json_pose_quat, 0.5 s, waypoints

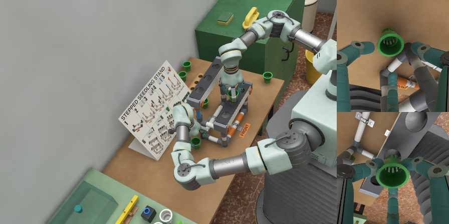R 433 30 250, 0 0 -100, -98 -21 0, 36, tips 0 -25 146, 21 12 146, -25 15 146. L 508 235 85, 4 -19 -98, 98 -19 8, 65, tips 0 41 147, 35 -20 147, -35 -21 146. Base. Camera -194 786 1329, 56 -36 -75, -70 -68 -20
{"right": {"position": [0.433, 0.030, 0.250], "rotation": [0.001, 0.778, -0.628, -0.001], "gripper": 0.036, "thumb": [0.000, -0.025, 0.146], "index": [0.021, 0.012, 0.146], "middle": [-0.025, 0.015, 0.146]}, "left": {"position": [0.508, 0.235, 0.085], "rotation": [0.087, 0.771, 0.630, -0.045], "gripper": 0.065, "thumb": [0.000, 0.041, 0.147], "index": [0.035, -0.020, 0.147], "middle": [-0.035, -0.021, 0.146]}, "base": [0.000, 0.000, 0.000]}

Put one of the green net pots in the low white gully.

{"right": {"position": [0.434, 0.027, 0.230], "rotation": [0.002, 0.778, -0.629, -0.003], "gripper": 0.022, "thumb": [0.000, -0.018, 0.144], "index": [0.011, 0.006, 0.142], "middle": [-0.015, 0.009, 0.142]}, "left": {"position": [0.512, 0.238, 0.060]}}
